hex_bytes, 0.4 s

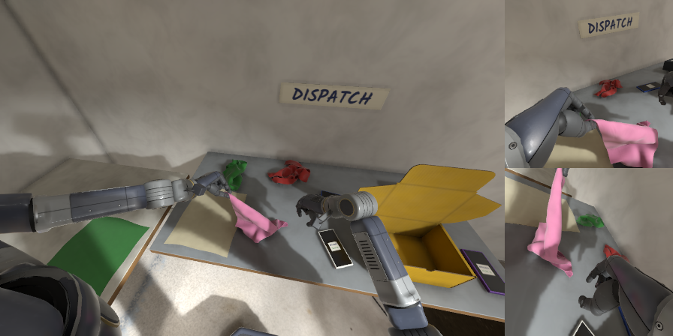R 190 581 366, -1 100 1, -51 -1 86, 17, tips 15 24 124, 15 69 125, 6 43 74, -10 40 66, -21 39 60. L -87 497 417, 54 84 9, -25 26 -94, 0, tips 14 -39 125, 16 -53 126, 7 -45 63, -10 -43 56, -22 -42 51. Base. Head 10 42. Camera 685, 0 67 74, 100 0 0

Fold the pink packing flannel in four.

800800800800800800D4180080080080080080080080080080080080080080080080E7F8807800800800FFF800800800800800800800800800800800800800800800800800800800800
